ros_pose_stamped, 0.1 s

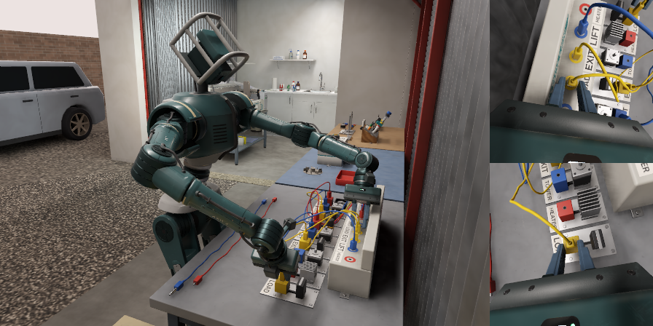R 455 -333 59, 0 57 -82, 100 1 0, 24. L 613 -42 110, 2 -56 -83, -100 -2 -1, 24. Base. Camera 695 -1114 603, -39 88 -28, 91 41 1
right_pose: {position: {x: 0.4546, y: -0.3335, z: 0.0594}, orientation: {x: -0.673, y: -0.677, z: -0.210, w: 0.210}}
right_gripper: {position: 0.0238}
left_pose: {position: {x: 0.6125, y: -0.0422, z: 0.1105}, orientation: {x: 0.681, y: -0.672, z: 0.211, w: 0.201}}
left_gripper: {position: 0.0238}
base: {forward: 0.0000, left: 0.0000, turn_left: 0.000}

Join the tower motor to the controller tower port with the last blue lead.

right_pose: {position: {x: 0.4546, y: -0.3364, z: 0.0644}, orientation: {x: -0.673, y: -0.677, z: -0.209, w: 0.210}}
right_gripper: {position: 0.0288}
left_pose: {position: {x: 0.6125, y: -0.0382, z: 0.1155}, orientation: {x: 0.681, y: -0.671, z: 0.211, w: 0.202}}
